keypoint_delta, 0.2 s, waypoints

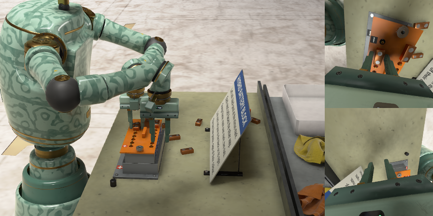R -19 657 1374, -1 100 0, -100 -1 7, 31. L -108 769 1717, 1 100 -1, 100 -1 -9, 31. Base. Camera 875, -1 38 93, 100 2 0

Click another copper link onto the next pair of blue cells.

R500500500 L500490501
